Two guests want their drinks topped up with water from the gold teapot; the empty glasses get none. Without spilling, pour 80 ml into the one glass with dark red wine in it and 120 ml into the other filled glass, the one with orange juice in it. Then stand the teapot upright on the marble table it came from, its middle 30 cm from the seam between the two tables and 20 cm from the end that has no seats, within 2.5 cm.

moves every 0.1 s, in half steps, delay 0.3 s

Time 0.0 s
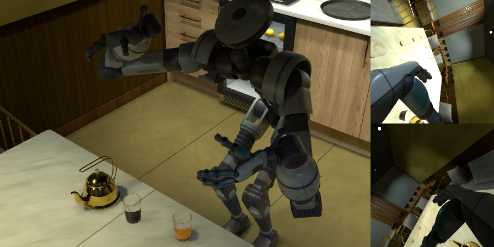C533 R424696670485514402402511517119t521486652i530630654m506630655e407763783 L515731559409488539541462583119t521513652i530370654m506370654e610827611

hold
Rt509505502i500504498m500501500
Rt546532501i502518492m500511498
Rt571569484i504529484m500528494
Rt562599459i506535476m500542485
Rt514606442i506529475m501544475
Rt481578453i504521480m501530479
Rt478539475i502508492m501512490
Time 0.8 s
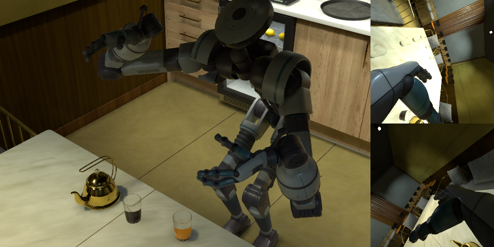C533 R424696670485514402402511517099t582532647i533651643m506651651e407763783 L515731559409488539541462583119t521513652i530370654m506370654e610827611

Rt489511493i500503497m500500499
Rt498501501i498479512m500483511
Rt502496503i497450512m500456518
Rt503495505i497437502m500438509
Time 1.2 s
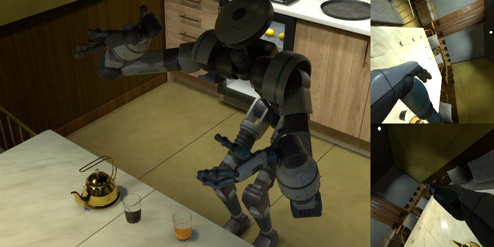C533 R424696670485514402402511517034t579625593i537671627m507687629e407763783 L515731559409488539541462583119t521513652i530370654m506370654e610827611

Rt507494503i498454491m500445499
Rt502497503m500463491
Ri500493496
Rt500498501
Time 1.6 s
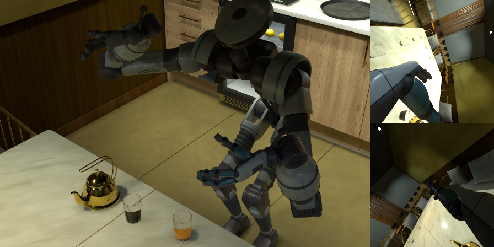C533 R424696670485514402402511517000t581621597i534613636m507630646e407763783 L515731559409488539541462583119t521513652i530370654m506370654e610827611

Rt500499500m500498499
hold
R500498498500500502500
R500498494500498504500
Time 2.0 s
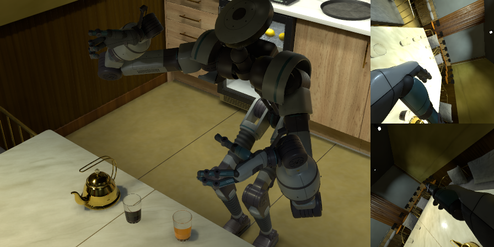C533 R424696670485514402402511517000t583618599i533601630m507605638e407763783 L515731559409488539541462583119t521513652i530370654m506370654e610827611

R501496488502496506500
R499494482501496508500
R501490478501494512500e500492500
R502490474503492514500e500492504
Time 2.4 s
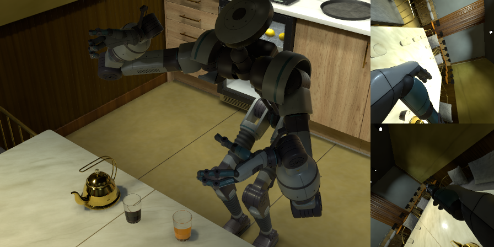C533 R424696670485514402402509516000t583618598i533601630m507605637e407763783 L515731559409488539541462583119t521513652i530370654m506370654e610827611

R502488472503492516500e498494502
R502488466503490520500e500494498
R503488462503490522500e498496502
R503486458502490526500e498494500
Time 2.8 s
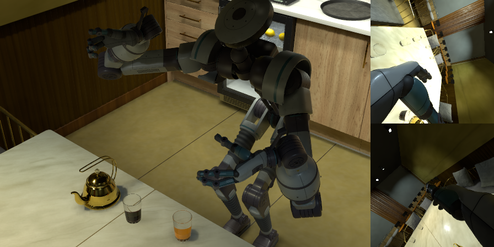C533 R425694665488515402401501512000t583618598i533601630m507605637e407761782 L515731559409488539541462583119t521513652i530370654m506370654e610827611

R505488456504488528500e498496500
R507488454504488532500e500492498
R507488450506488536500e498492498
R507490448505488540500e498492500
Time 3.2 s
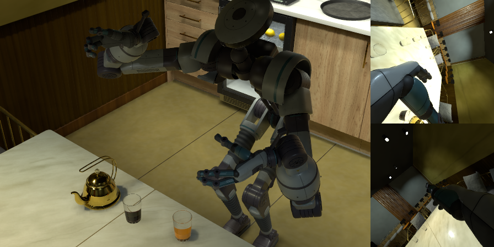C533 R426691655493517402402481503000t583618598i533601630m507605637e406760781 L515731559409488539541462583119t521513652i530370654m506370654e610827611

R510494447505486542500e500490500
R512498447507486547500e500492502
R514504445507486549500e500492498
R516510443508486553500e498492500
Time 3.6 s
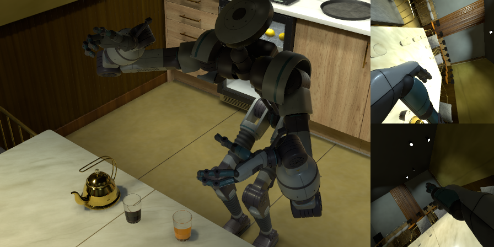C533 R427689646496520402409458495000t583618598i533601630m507605637e406758781 L515731559409488539541462583119t521513652i530370654m506370654e610827611

R516516443508488557500e498490498
R518524443508488559500e498490500
R520532443510486563500e498488502
R522542445510484565500e500488500
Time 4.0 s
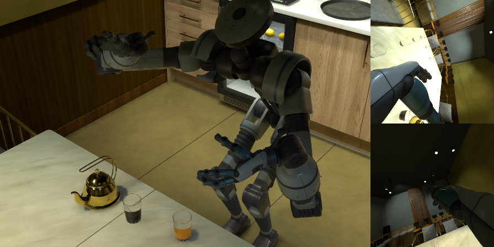C533 R431691634497525403431429484000t583618598i533601630m507605637e405755780 L515731559409488539541462583119t521513652i530370654m506370654e610827611

R522550447509484569500e500488498
R523562451511484571500e500486498
R525574456511482573500e498490502
R525580460511480573500e498486500
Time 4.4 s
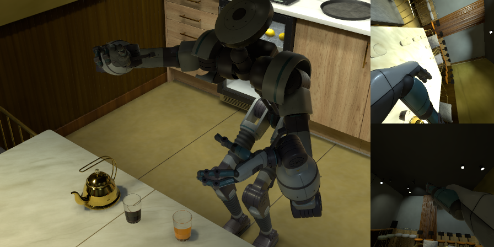C533 R435698623494530405471408473000t583618598i533601630m507605637e405753779 L515731559409488539541462583119t521513652i530370654m506370654e610827611

R528580464509476571500e498478496
R536572470510472567500
R544566479510468563500
R545560487512464557500
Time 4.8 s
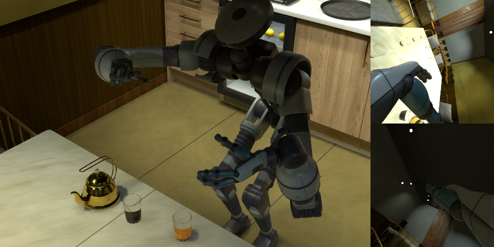C533 R441715613489532406530411466000t583618598i533601630m507605637e405750779 L515731559409488539541462583119t521513652i530370654m506370654e610827611

R541560493514462555500
R530562502514462553500
R519568511517464551500
R507572520521464551500e503436490
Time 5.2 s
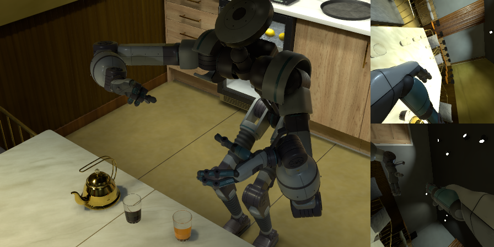C533 R450728610496535406571435473000t583618598i533601630m507605637e404741776 L515731559409488539541462583119t521513652i530370654m506370654e610827611

R496574528523464552500e505432490 Le502500498
R483576537525464550500e507434490
R475580544529464550500e509432487
R475588548532462558500e510430477
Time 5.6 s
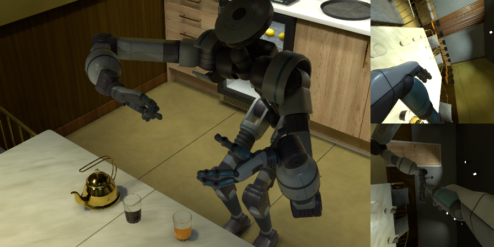C533 R452741613504544410593464487000t583618598i533601630m507605637e405730774 L515731559409488539541462583119t521513652i530370654m506370654e610827611

R487596541534460564500e511432457
R505590522531460568500e510438437
R518586507528464566500e511448421
R518572497524466564500e516448415
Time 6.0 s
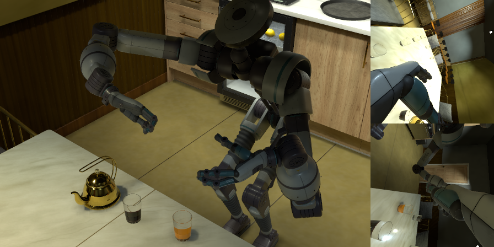C533 R447762624506563423599509514000t583618598i533601630m507605637e406718770 L515731559409488539541462583119t521513652i530370654m506370654e610827611

R510562495520468561500e518454417
R503550492518470561500e519460419
R497540488514472561500e523458421
R491532485514472559500e525460426
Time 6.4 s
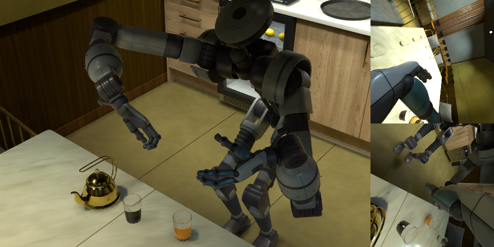C533 R449777626495573432582542539000t583618598i533601630m507605637e409709755 L515731559409488539541462583119t521513652i530370654m506370654e610827611

R483522485514470559500e529458428
R477516488516466561500e531462428
R470510494522460562500
R464506500528456560500
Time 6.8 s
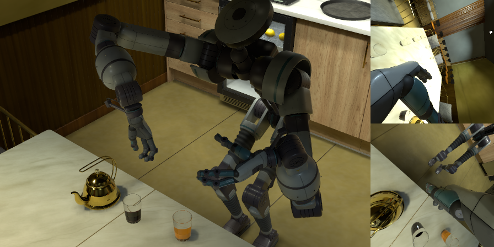C533 R446784623478574436549565558000t583618598i533601630m507605637e414701741 L515731559409488539541462583119t521513652i530370654m506370654e610827611

R457502507534456558500
R455494511538460555500
R457490513541464549500
R461484511541468543500e531474456
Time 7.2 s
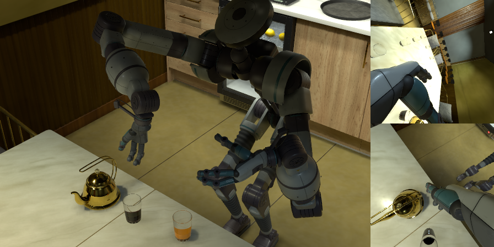C533 R438786623466571439500565576000t583618598i533601630m507605637e420694729 L515731559409488539541462583119t521513652i530370654m506370654e610827611

R465482512539474539500e527480462
R469480510536478534500e526480466
R473478510534480530500e526480470
R477478508530484528500e524482474
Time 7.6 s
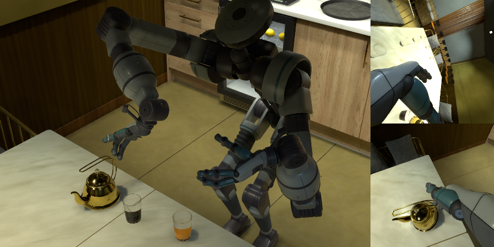C533 R429784626456574449461535585000t583618598i533601630m507605637e427688721 L515731559409488539541462583119t521513652i530370654m506370654e610827611

R482478507526488524500e524484474
R483480507525490522500e519486479
R486480505521492517500e517488483
R490484505517494515500e513492485
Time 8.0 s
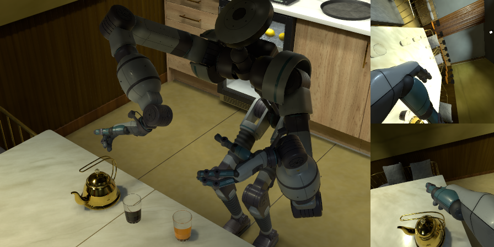C533 R423779629447575460445506584000t583618598i533601630m507605637e431684716 L515731559409488539541462583119t521513652i530370654m506370654e610827611

R492486503513496513500
R496490502509496509500
R496496502506498504500
R498498500
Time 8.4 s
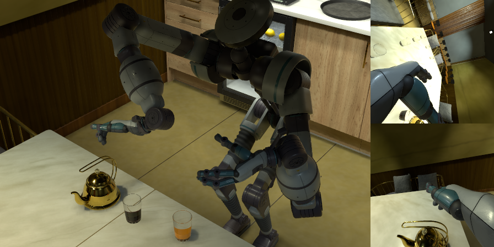C533 R420775630440573468441487580000t583618598i533601630m507605637e434682713 L515731559409488539541462583119t521513652i530370654m506370654e610827611

hold
hold
R500516500i500497499m500497499
R498536498i500493495m500492494
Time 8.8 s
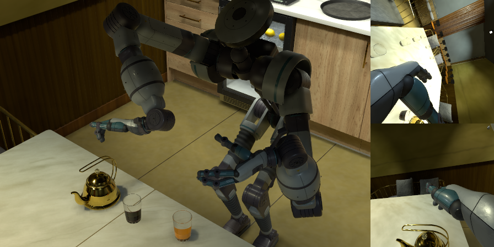C533 R419774630438572469441482579000t583618598i533601630m507605637e435681712 L515731559409488539541462583119t521513652i530370654m506370654e610827611

R492556493i499493495m500492494
R487566489t498501500i499494496m500493496
R483566487t501500500i500499501m500499502
R479560487500498502500m500501503
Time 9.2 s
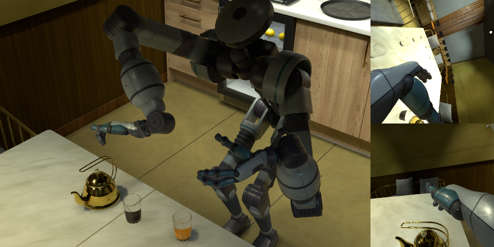C533 R419780630438572469441482579000t583618598i533594626m507598632e434685710 L515731559409488539541462583119t521513652i530370654m506370654e610827611

R479556487t501500500
R479554485
R479548485
R481540485
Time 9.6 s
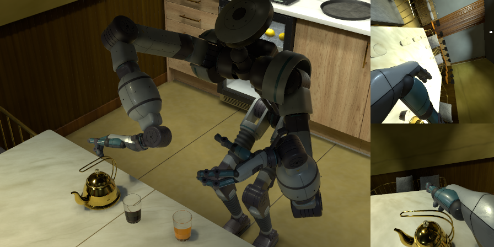C533 R414794627438572469440482578000t584618599i533593626m507597634e432694705 L515731559409488539541462583119t521513652i530370654m506370654e610827611

R485528487
R489518491e505508488
R494508496500500500500e504500494
hold
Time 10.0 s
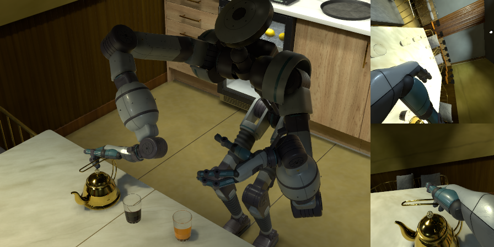C533 R411801624438572469440482578000t583618599i533593627m507597634e432700701 L515731559409488539541462583119t521513652i530370654m506370654e610827611

hold
hold
Ri499494497m500494497 L510500495500498500500
Ri499486490m500484489 L523500490500496500500
Ri499486490m500498499 L539500483500492500500
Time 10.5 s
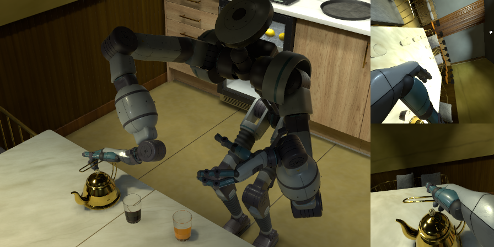C533 R410802623438572469440482578000t583618599i533593627m507597635e432700700 L515731559409488539541462583119t521513652i530370654m506370654e610827611

R502500498i500488489m500503503 L550500477500490500500
Ri500490488 L564500470500488500500
Ri500491488 L575500465500486500500e536502508
Ri500492488 L581498463500484500500e534502508
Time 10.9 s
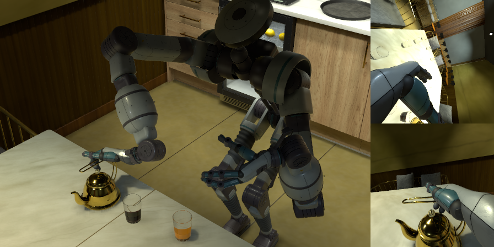C533 R410802624438572469440482578000t583618599i532578615m507592631e432700700 L522731556407488535536462585119t521513652i530370654m506370654e614827612

Ri500492487 L581498465500484500500
Ri500493487 L581500465500484500500
Ri500493486 L580500467500484500500
Ri500501500m500495497 L580500469500484500500
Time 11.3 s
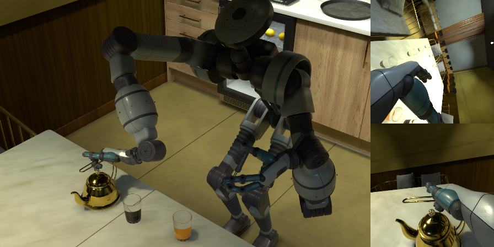C533 R410802623438572469440482578000t583618599i532568601m507595634e432700700 L536731549404488526528462588119t521513652i530370654m506370654e622828613

Rt498501499i501500500m500494497 L580498473500486500500
Rt497501499i500500499m500493496 L582498477500486500500e529502512
Rt496502499i500500498m500493496 L584498480500484500500e527502512
Rt494503499i500500498m500492495 L585500482500484500500e529502514
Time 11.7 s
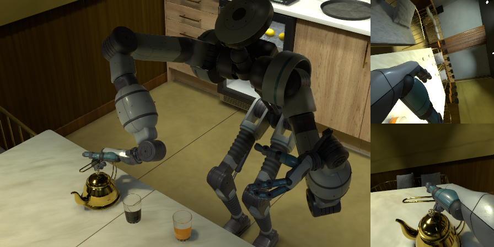C533 R410802623438572469440482578000t583618598i532563592m507593632e432700700 L555731541402488514517462591119t521513652i530370654m506370654e630828616

Rt493503499i500500498m500492495 L585500484500484500500e531502514
Rm500493495 L585500484500484500500e529502514
Rt495502499i500500497m500495496 L583500486498484498500e527500512
Rt496501499 L575498487500486500500
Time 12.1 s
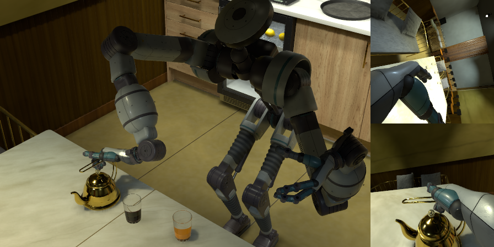C533 R410802623438572469440482578000t578621597i532563589m507586627e432700700 L570731538401488504508462592119t521513652i530370654m506370654e636828619

Ri500500499m500496496 L561498490500490500500
Ri500500499m500496496 L545498491500492500500
Rm500496495 L522500495
Ri500500499m500496495
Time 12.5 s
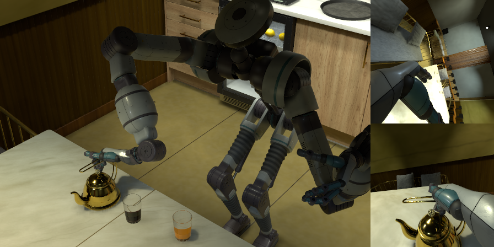C533 R410802623438572469440482578000t571623596i532563585m507579622e432700700 L588731534401488493498462592119t521513652i530370654m506370654e641828621

Ri500500499m500496495
Ri500500497 L500500500
Rm500497496e492510505
Ri500500497m500497496
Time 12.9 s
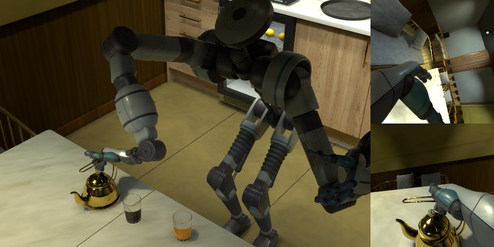C533 R410802623438572469440482578000t570623596i532563585m507574616e432700700 L591731534401488491496462592119t521513652i530370654m506370654e642828621

R498500500i500500497m500497496
Rm501497496
Ri500500497m500498496
Rm500498496
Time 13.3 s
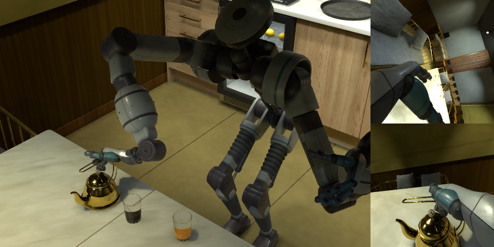C533 R410802623438572469440482578000t570623596i532563581m507570611e431702701 L591731534401488491496462592119t521513652i530370654m506370654e642828621

Ri500500497m500498496
R500496500m500498496
R502492500i501500497m500498496
R502486500i500500499m500499496
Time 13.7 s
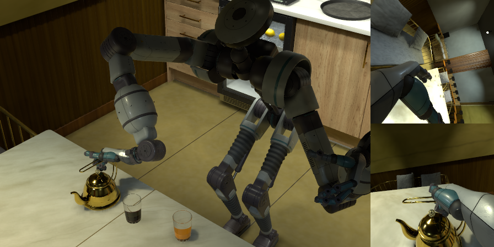C533 R410802623438572469440482578000t570623596i532562579m507567606e431702701 L591731534401488491496462592119t521513652i530370654m506370654e642828621

R500478500m500499496
R496466500500500498500m500499496
R492456499i501501497m500499496
R488446499500498496500m500499496e490476533
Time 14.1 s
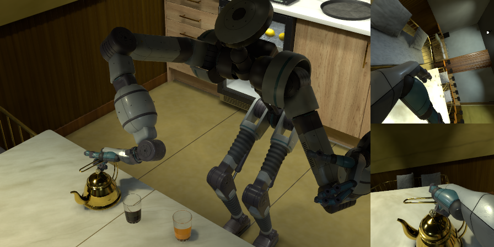C533 R410801623438572469440482578000t570623596i532561578m507565600e431701701 L591731533401488491496462592119t521513652i530370654m506370654e642828621

R482440499500496496500m500499496e477488547
R476428498500494494500m500499496e472492554
R472428498500494494500i500501497m500499496e481482551
R474432498500496494500m500499496e493472538
